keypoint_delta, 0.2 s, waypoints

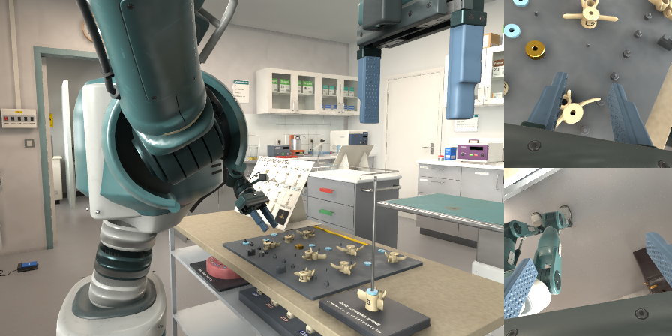R 155 -22 354, 0 100 0, 31 0 -95, 110. L 53 294 1094, 56 70 -44, -62 0 -78, 42. Base. Camera 1233, 0 10 100, 100 1 0

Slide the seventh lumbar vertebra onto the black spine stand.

R500500500 L492522511504502505501502507 B500500500
